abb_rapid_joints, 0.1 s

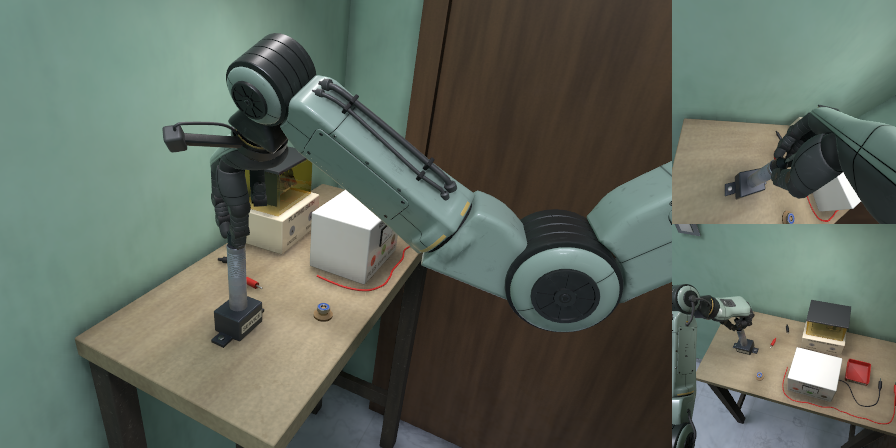R joints -17 41 82 -29 -98 42, 766 115 172, -1 0 -100, 81 -59 0, 12, tips 20 39 148, 31 72 149, 8 70 149, -13 49 74. Torso joints 667. Camera 359 542 484, 44 -77 -45, -85 -52 6
MoveAbsJ [-16.6,40.6,82.3,-28.9,-97.6,42.0], vmax, fine, tool0;
g_MoveTo 12.5;
Set_thumb [20.3,39.3,147.7];
Set_index [30.8,71.8,149.2];
Set_middle [8.2,70.0,149.0];
Set_ring [-13.4,48.5,74.3];
Set_torso [667.0];

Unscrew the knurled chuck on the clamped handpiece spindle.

MoveAbsJ [-12.9,37.6,88.2,-16.8,-92.4,22.5], vmax, fine, tool0;
g_MoveTo 0.0;
Set_thumb [20.8,53.8,143.3];
Set_index [29.6,65.2,146.6];
Set_middle [7.2,62.0,146.1];
Set_ring [-13.4,49.5,71.3];
